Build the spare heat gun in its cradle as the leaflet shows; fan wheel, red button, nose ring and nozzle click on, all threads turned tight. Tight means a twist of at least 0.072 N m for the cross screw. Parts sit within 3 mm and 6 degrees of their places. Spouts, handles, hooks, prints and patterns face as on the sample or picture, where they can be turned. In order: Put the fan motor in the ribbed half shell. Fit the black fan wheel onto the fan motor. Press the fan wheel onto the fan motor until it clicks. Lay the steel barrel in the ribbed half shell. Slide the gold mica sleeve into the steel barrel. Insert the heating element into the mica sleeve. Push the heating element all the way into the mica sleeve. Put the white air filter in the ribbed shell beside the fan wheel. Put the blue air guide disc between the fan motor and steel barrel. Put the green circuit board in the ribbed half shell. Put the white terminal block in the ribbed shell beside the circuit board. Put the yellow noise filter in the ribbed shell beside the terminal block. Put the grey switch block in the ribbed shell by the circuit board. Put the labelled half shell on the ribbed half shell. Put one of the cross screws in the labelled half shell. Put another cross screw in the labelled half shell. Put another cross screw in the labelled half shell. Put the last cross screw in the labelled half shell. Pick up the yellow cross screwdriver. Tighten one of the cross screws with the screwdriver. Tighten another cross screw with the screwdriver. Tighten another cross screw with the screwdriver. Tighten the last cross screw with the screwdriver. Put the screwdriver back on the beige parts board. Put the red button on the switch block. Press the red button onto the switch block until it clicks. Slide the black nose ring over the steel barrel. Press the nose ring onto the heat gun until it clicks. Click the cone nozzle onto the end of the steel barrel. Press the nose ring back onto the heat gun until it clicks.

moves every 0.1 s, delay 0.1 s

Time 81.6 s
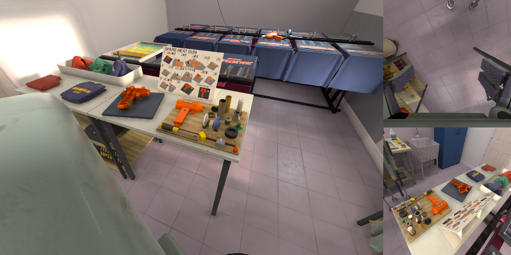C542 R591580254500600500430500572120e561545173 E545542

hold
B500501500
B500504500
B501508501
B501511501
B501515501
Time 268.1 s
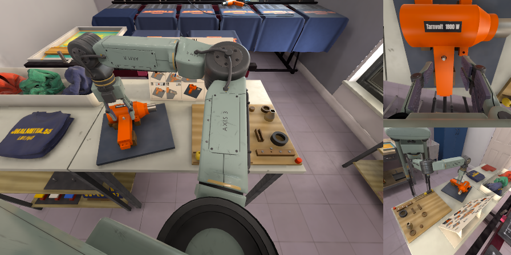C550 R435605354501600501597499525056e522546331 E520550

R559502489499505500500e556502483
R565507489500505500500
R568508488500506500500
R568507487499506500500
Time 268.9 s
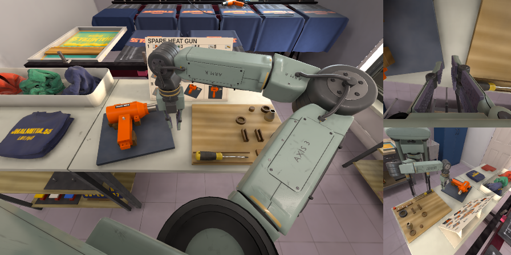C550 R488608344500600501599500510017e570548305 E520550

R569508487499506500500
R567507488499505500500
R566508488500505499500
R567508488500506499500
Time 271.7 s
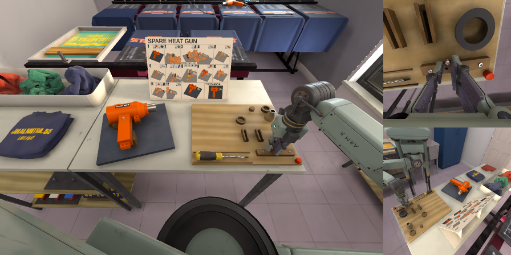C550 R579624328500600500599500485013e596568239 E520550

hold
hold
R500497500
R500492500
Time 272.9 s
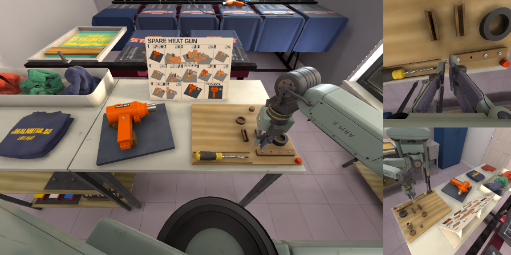C550 R559613327500600502599500483008e595561243 E520550

R434496498502501502500e496490534
R435496498502502501500
R434496498502502501500
R434496498501501502500
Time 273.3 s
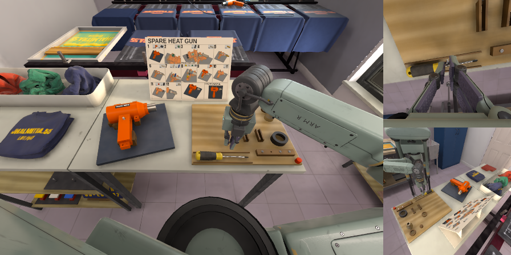C550 R531611327499600505598502481008e594555258 E520550

R434496499502501502500
R434495499502501502500e475484556
R435495498502501502500e470497562
R436496499502502502500e463500563
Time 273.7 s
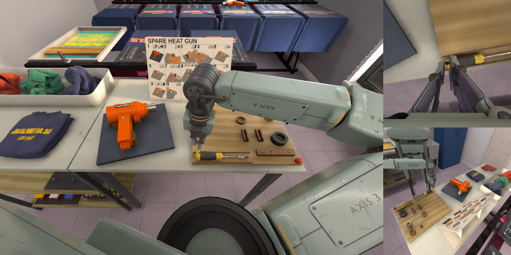C550 R502609326498600508598503479008e585547281 E520550

R435496500502502502500e457503563
R433496499502501501500e447498560
R435496499502501501500e443502554
R436495498502501502500e439502546
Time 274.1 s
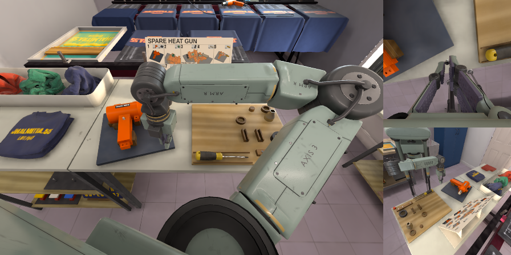C550 R474608325498599511597505477008e565546308 E520550

R441496498502501502500e443499535
R446496499502501501500e446507531
R456497499502501501500e455509523
R467498500e468502513
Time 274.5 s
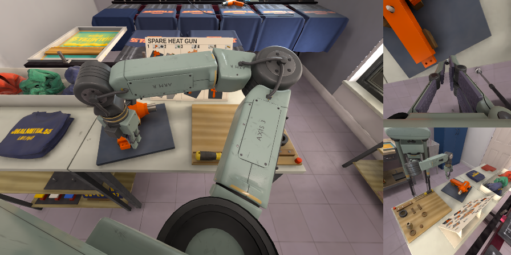C550 R448606324497599513597506476008e540547326 E520550

R479498500
R487499500501500501500
R494500500
hold
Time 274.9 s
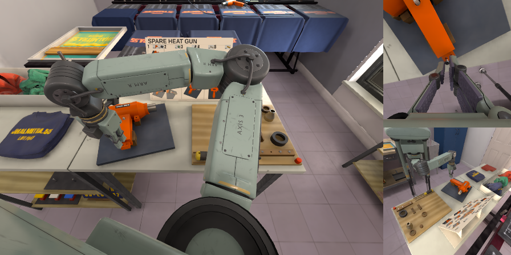C550 R438605324497599514597507475008e529547330 E520550

hold
hold
R500502500
R500504500501501500500
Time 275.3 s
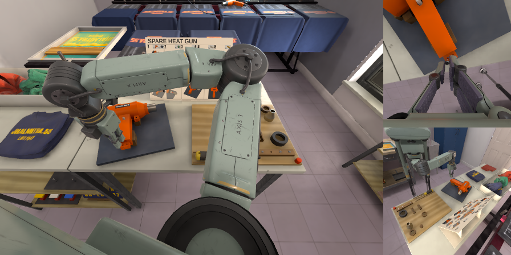C550 R437605324496599515597508475008e528547330 E520550

R501506500502501499500
R501507499
R500507499501500499500
R500507500
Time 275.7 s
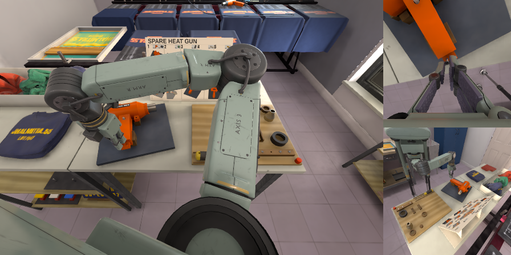C550 R437608324497599517596507474008e528547330 E520550

R500505501
R500504501
hold
hold
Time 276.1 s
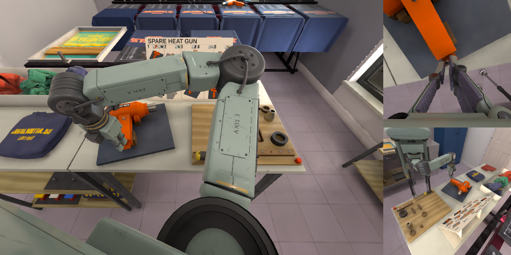C550 R437610324498598517596507474008e527548330 E520550

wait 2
R499501500
R499503500501500500500
R500504500
R500503500
R500502500
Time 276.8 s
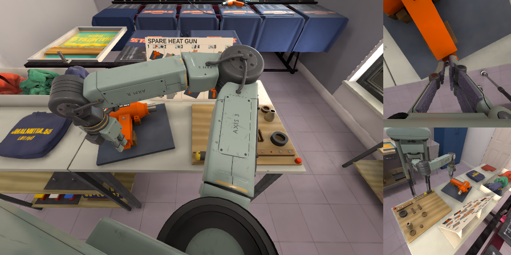C550 R437611324498598518596507475008e527548330 E520550

hold
hold
hold
R500500500500500500505
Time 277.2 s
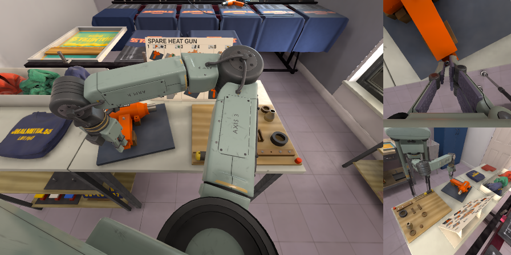C550 R437612324498598518596507475008e527548330 E520550

hold
hold
hold
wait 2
R500494500
